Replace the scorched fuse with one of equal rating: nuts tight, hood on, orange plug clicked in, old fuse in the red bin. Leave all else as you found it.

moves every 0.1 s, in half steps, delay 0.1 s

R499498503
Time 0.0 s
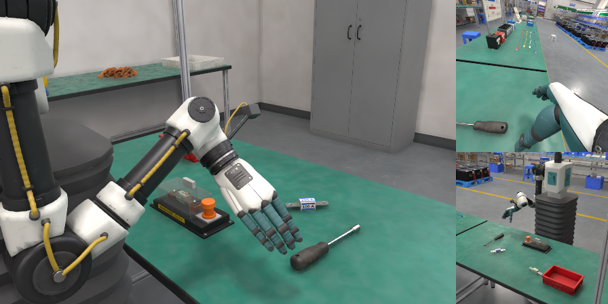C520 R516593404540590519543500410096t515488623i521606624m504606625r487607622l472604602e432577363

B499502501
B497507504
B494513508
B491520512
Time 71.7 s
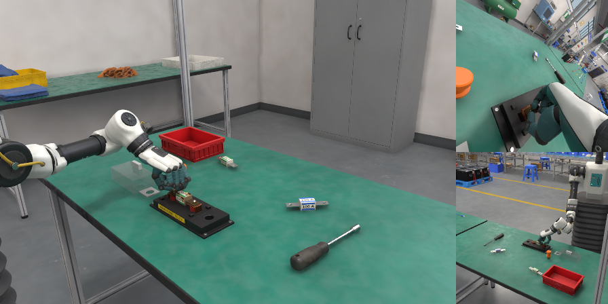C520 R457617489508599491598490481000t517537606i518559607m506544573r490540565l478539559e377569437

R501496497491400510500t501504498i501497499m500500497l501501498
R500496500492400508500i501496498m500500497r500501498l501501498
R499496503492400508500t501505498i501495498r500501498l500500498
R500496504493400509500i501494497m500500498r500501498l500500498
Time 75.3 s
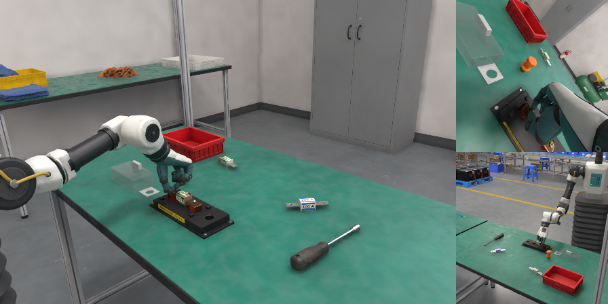C520 R458617489509599490538505592000t517537606i518557607m507544564r490541557l478541552e388572415

R494500502491398510500t502510494i502491495r500501499
R494498501495432509500t501504498i501496499r500499500
Rt500499500i500501500
R495498498502530499500t500497500i499503500
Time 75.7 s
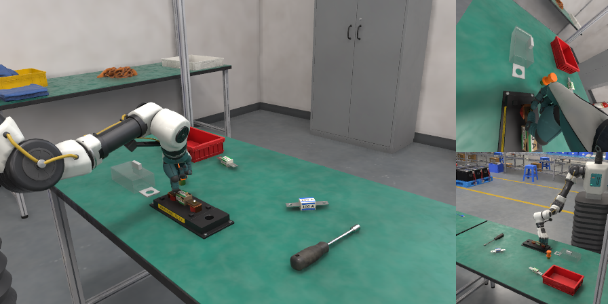C520 R458617490509599491480510597000t517537607i519557607m507545564r490542557l478541552e402565417

R496498495507578495500
R496496495509598492500
R498496496509600490500m500499504r500499502l500499503
R499496498507600491500m500499505
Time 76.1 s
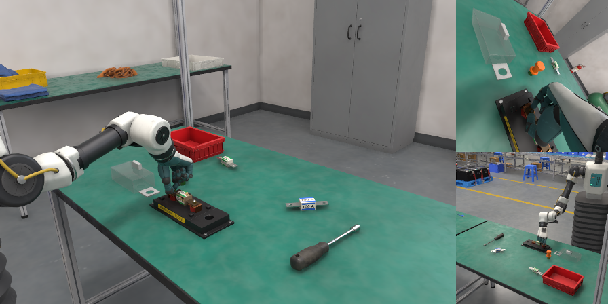C520 R457617489507599492534506594003t517534607i518560607m507545564r490541557l478541552e393570413

R497496499507602491500l501498502
R496496500506602489500r500500502l500500501
R496496502508600488500m500500502l501499502
R496496502508600488500t500505500i500496501m500500506r500500507l501499505
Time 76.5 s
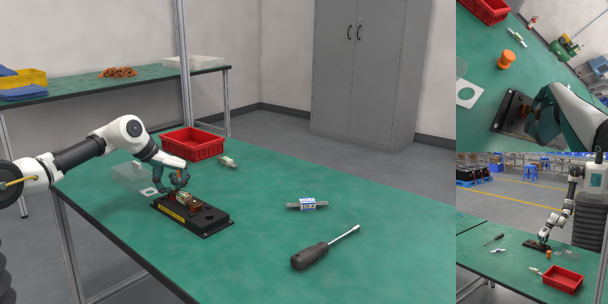C520 R457617488506599492589498545003t517534607i518560607m507544568r490540560l478540555e379574420

R496496502506602489500
R496494502506598489500i500498500l500500503
R496494502503562492500t500498499
R498496501499516498500t502501497i501496498m500500499r500500499l500500499
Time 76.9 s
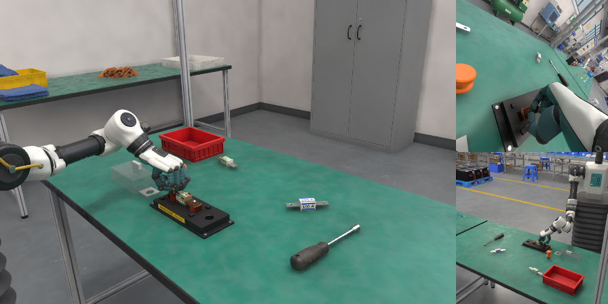C520 R456617488508599492597491476000t517537607i518558608m507543574r490540566l479539560e376570435

R500498500495458504500t501501498m500500497r500500498l500500498
R501498497494416507500t501502499r500500497l500500497
R499496498492400508500t500504498i500496498m500500497r500500497
R500498500492400508500t500505498i500495498m500500497r500500497l501501497
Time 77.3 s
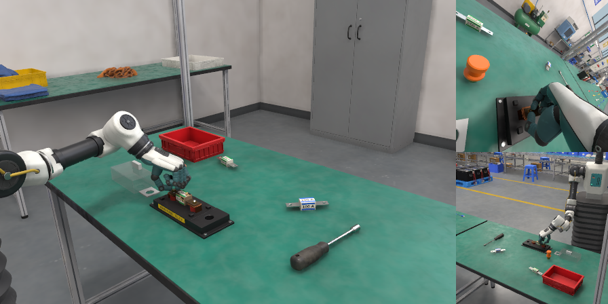C520 R457617488508599491599494514000t518536606i519557607m507544571r491540564l479539557e376572430

R498498501492398508500i501494497m500500497
R498498501493398509500t501506497m500500497r499501498
R498498501493400509500i501493496l500501499
R496498502493398509500t501507497r500501498l500501499
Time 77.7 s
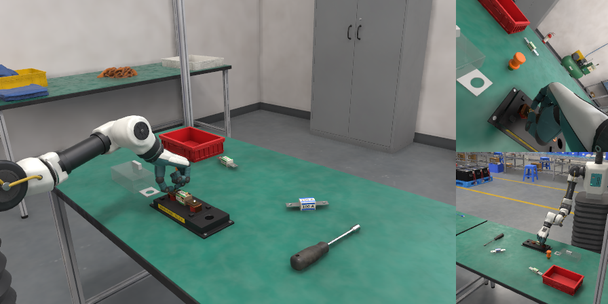C520 R458617489508599491563502578000t517537606i518557607m507544568r490540561l479540555e383573417

R496500502491398510500t501507496i501492496m500501499
R494500502491396510500t502508496i502491496r500501498l500500499
R494498502495412509500t501505498i501495498m500500499r500501499
R496498500498452505500t500501500i500499500m500499501r500500501l500500501
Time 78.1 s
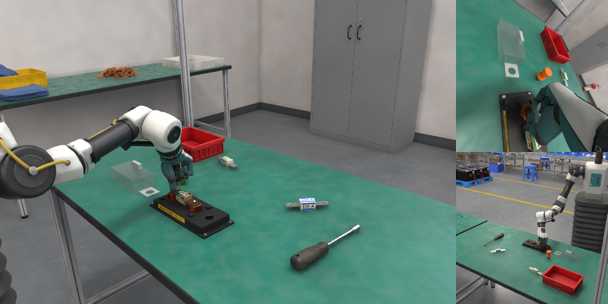C520 R458617490508599491492509599000t517536606i519557607m507544566r490541559l479541554e399567415

R495500498501502502500t500498500i499502500l500500501
R496500495505554496500i499503500
R496498495508590492500
R497494497509600490500i500501500
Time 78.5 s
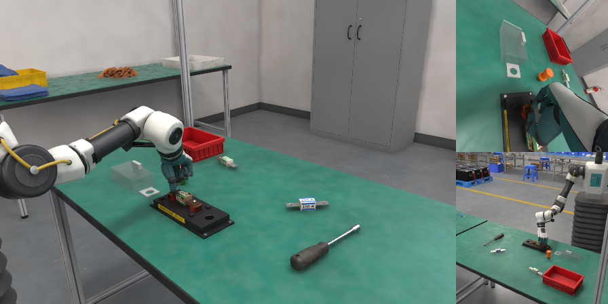C520 R458617489507599491507508599001t517535606i518559607m507543567r490541560l478541554e399567415

R499494498507600491500
R497496499507602491500
R497496499507602491500
R497496499509600490500
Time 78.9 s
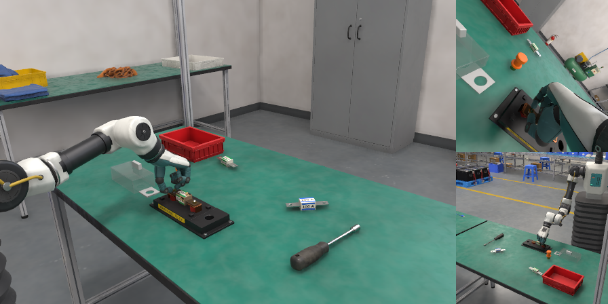C520 R457617488506599492573501568002t517535606i518560607m507543567r490541560l478541554e384573416

R496496500506600489500t501501500i500499500m500500503r500499502l501499502
R494496502506602489500t501505500i501496500m499500507r500499506l501498505
R497494503506604489500i500500501
R496494502505582491500t500503500i500501500
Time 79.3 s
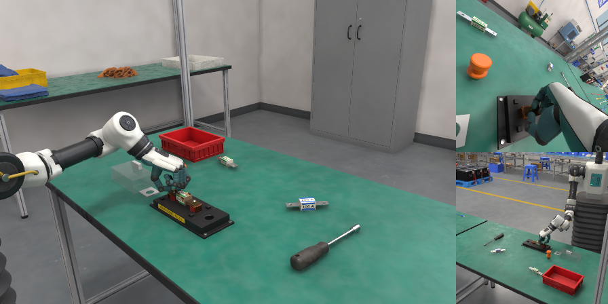C520 R457617488507599492600493499000t518537606i519559608m506543572r491540564l479539558e376572429

R498494501502540495500t501500499i500498499
Rt501501498i501495498m500500498r500500499l500501499
Rr500500497l500501498
Rt500503498m500500497l500500498
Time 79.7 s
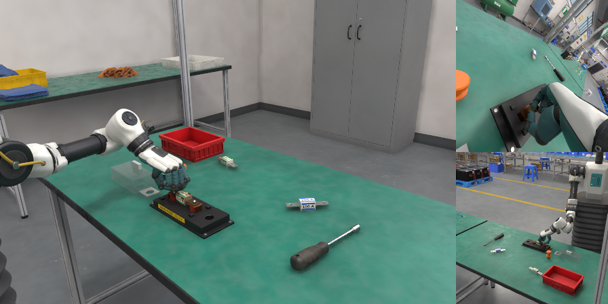C520 R457617488508599492596491472000t518536606i519557607m506543573r490540565l479539559e377569437

R498496501498478501500t500504498i500496498m500500497r500500497l500500497
R498498501496436506500t500506497m500500497r500500497
R500498500492408508500i501495497m500500497l501501498
R500498500492400508500t501506497i501494497m500500497r500500497l501501498
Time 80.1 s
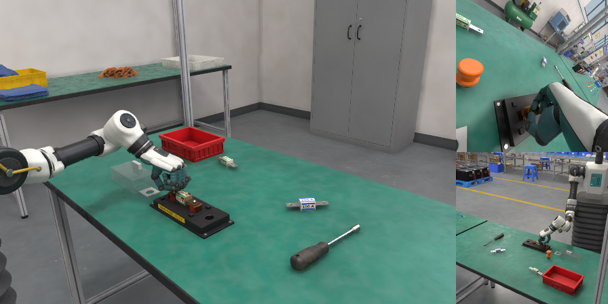C520 R457617488507599492600493503000t517537606i519557607m506543569r491540561l479540556e376571432

R500498500492398508500t501507497m500500497l500501498
R498498501492400508500t501507496i501493496m500500497r499501497l500500498
R498498501493402509500t501508496m500501498l500501498
R498498501493400509500t501509495i501492496
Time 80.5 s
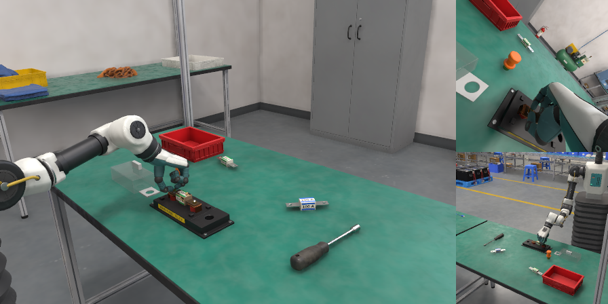C520 R458617489508599491570501571000t517537606i519557607m506543565r490541558l479540553e381574419

R496498502493400509500i502491496r500502499
R496500502493398509500t502510494
R494500502493400509500t502510495
R494498501494428507500t501504498i500496498r500499500
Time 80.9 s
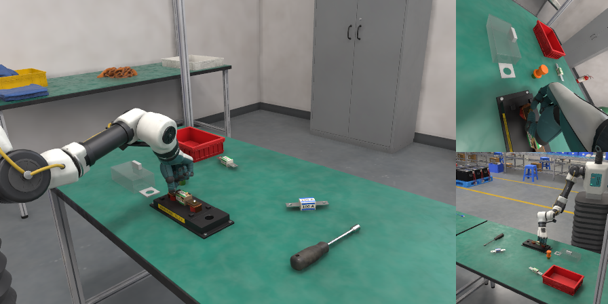C520 R458617489508599492502508600000t517537606i519557607m506544565r490542557l479541552e397569414

Rt500499500i499501500
R494500496502524499500t500497500i499503500
R496498495505572496500
R498496494508596492500
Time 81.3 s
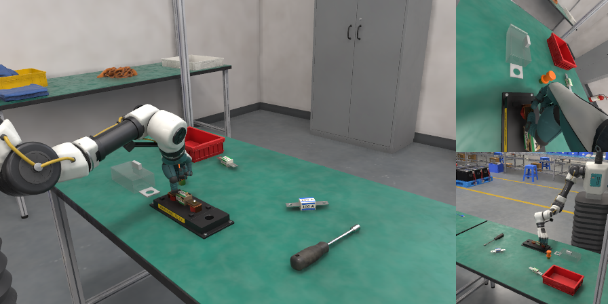C520 R458617489507599491496509600001t517535606i518559607m506544565r490541557l479541552e401566416

R498496496509602492500m500500501r500500501l500500501
R497496499509600490500m500500502r500499502
R497496499507600491500i500499500l500499501
R497496499507602491500r500500501
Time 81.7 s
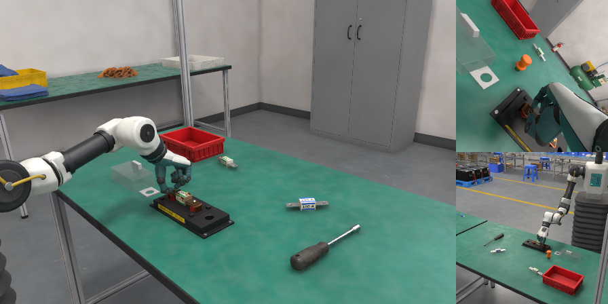C520 R457617488507599492565501576003t517534606i518560607m506544566r490541558l478541553e386573415

R498496501507602491500
R496496502507602491500t501505500i500501500m500499508r500500507l501498506
R494496502506602489500t500505500
R494496502504598490500m500500506
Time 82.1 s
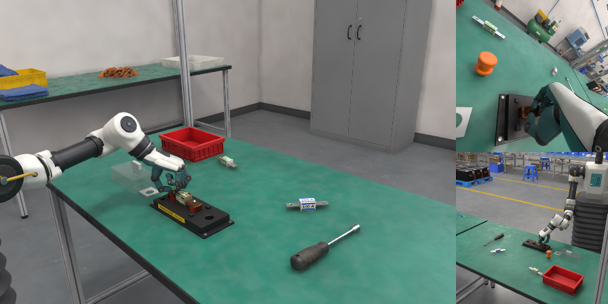C520 R457617488506600493599494510001t518536607i518561608m506543571r490540563l479539557e376573426

R497494503503566492500t500497500
Rt501500498i500497499m500500499
R499496498t501501498i501496499m500500498r500500498l500501498
Rt501503498i501496498m500500497r500500497
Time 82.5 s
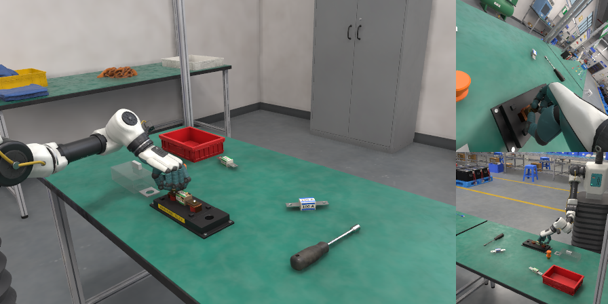C520 R457617489508599492596490472000t518536606i518560607m506543573r490540566l479539559e377569437

Rt500504498i500496498m500500497l500500498
Rt500504498i500497499m500500497r500500497l500500498
R500496500499482503500t500505498i500496499m500500497l500500498
R500496500496440506500t500506497i501495498m500500497r500500497l501501498
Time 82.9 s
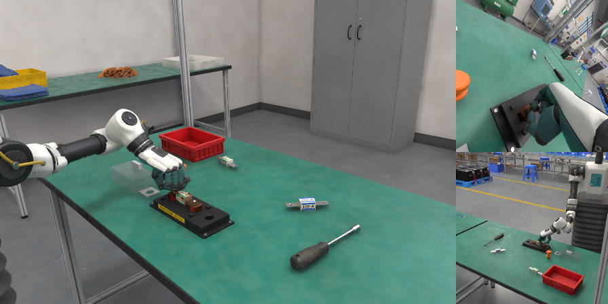C520 R457617488508599492596491474000t518537605i519558607m506543570r490540562l479539556e377569437

R502496499492408508500m500500497r500500497l501501498
R502498499492400508500m500500497l501501498
R500498500494400507500t501505498m500500497r500501497l500500498
R500498500494400507500i501496498m500501498l500500498
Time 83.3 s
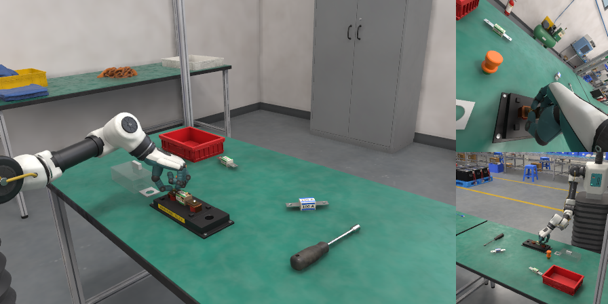C520 R457617488507599492592497538000t518537606i519558607m506543566r490541559l479540554e377573425

R499498503492400508500m500501498l500501498
R499498503493400509500t500504498r499501499
R497498503493398509500i500496499m500501499l500501499
R496500502493398509500r499501499
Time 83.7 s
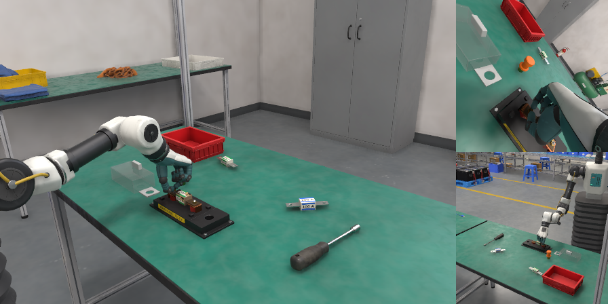C520 R458617489508599492541504591000t517537606i519558607m506544563r490542557l479541551e388572414

R496500502493398509500t501504498r500501499
R496498502495422509500
R496496500498464505500
R496492500
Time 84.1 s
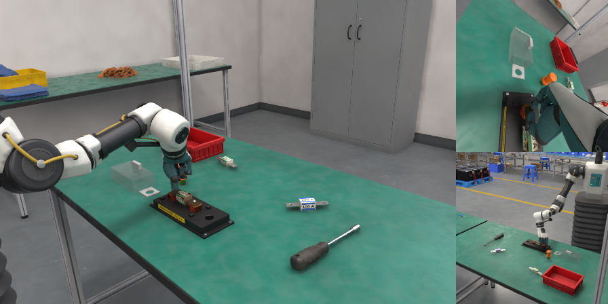C520 R458617490508599492480509598000t517537606i518557607m506545563r490543556l478542551e402565417

R495488498i501497498
R496484500500500500500
R497484499t500503499i500497499
R500486500
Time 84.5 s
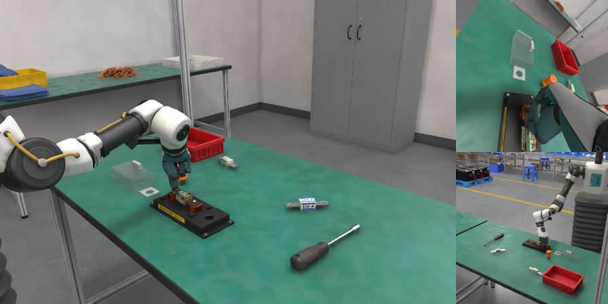C520 R457615490507599492479509597000t518541604i519555606m506545563r490543556l478542551e403565417

Rt500501502i500498502m500498511r500498510l501497509
Rt500502502i500497502
Rt500500501i500499501
Rt500502499i500498499m500501502r500500502l500500501
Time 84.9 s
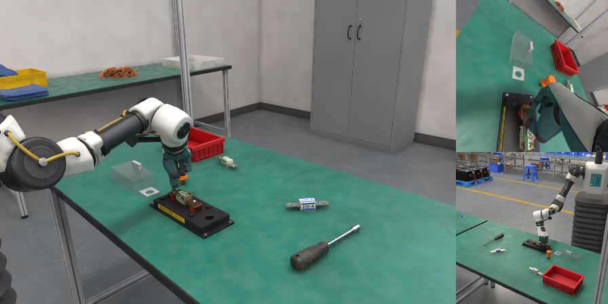C520 R458614490507599492479509597000t518541607i519553608m506543573r490540565l479539559e403564417

R496498500t500501499i500499499
R496502500t500497499i500503499
R497502499501528497500t500493501i499506500m500500501
R498500496504570494500t500493501i499506500l500500501
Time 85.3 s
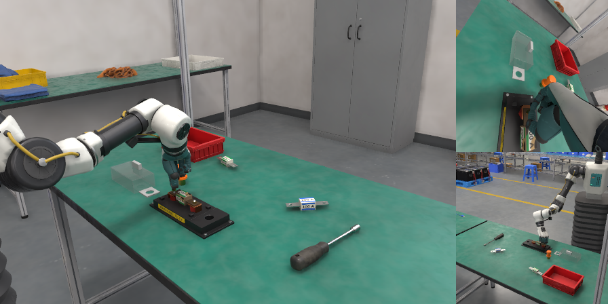C520 R458615490507599492482509598000t518540606i519555607m506544573r490540566l479539559e403565417

R498498496508594492500t500495500
R496498495509604490500
R495498498509606490500
R496498500509602490500
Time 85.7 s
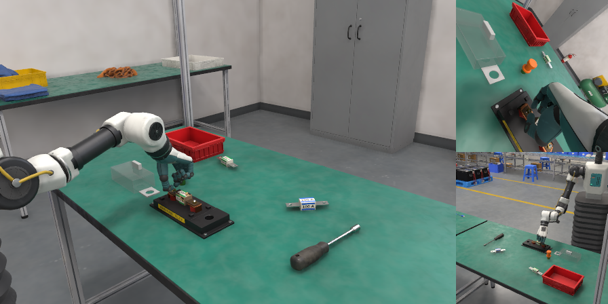C520 R457615488506599492549504587003t518534606i518560608m506543574r490540566l479539560e391571413

R496500500507602491500
R496498500504600490500
R496498500504600490500
R496498502507602491500
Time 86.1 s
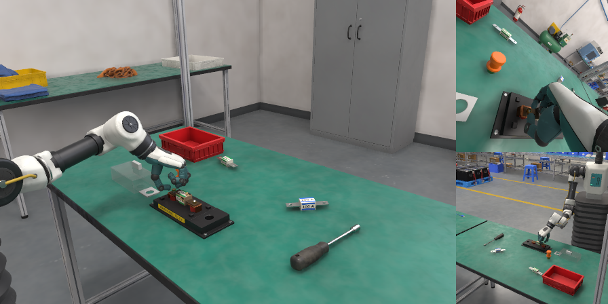C520 R457616488506600492596496528003t518533606i518560608m506543574r490540566l479539560e378574423

R496498502507598491500
R496500502503564492500
R496502502498524496500
R497502499
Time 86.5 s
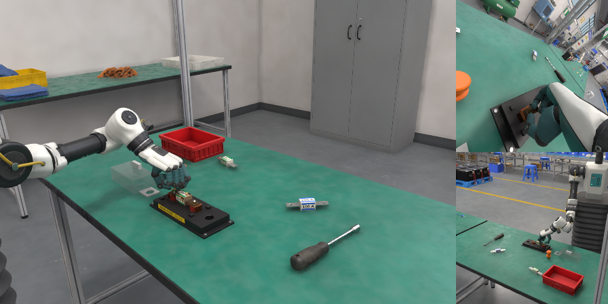C520 R457617488508599492596491473003t518533606i518560608m506543574r490540566l479539560e377569436

hold
hold
Rt500504500i501495500
Rt500505500
